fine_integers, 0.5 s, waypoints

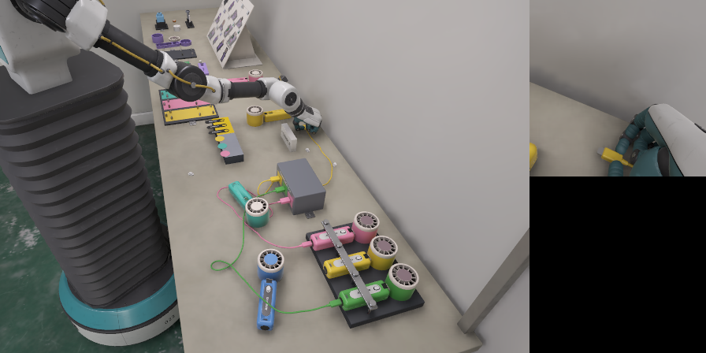R 627 -415 -5, 15 20 -97, 81 -58 0, 1, tips 18 34 106, 18 57 108, 7 44 68, -10 40 60, -21 40 54. Base. Camera -276 -1051 729, 55 51 -66, 69 -73 1
62666,-41543,-470,-26760,-13743,-3421,143,1807,3408,10582,1843,5710,10757,669,4393,6756,-992,4040,5963,-2129,4014,5389,0,0,0

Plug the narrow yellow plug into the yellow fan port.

62540,-41552,1093,-26808,-13604,-3391,0,1788,3963,10342,1967,5032,10467,670,4393,6360,-988,4184,5621,-2145,4157,5100,4,4,1
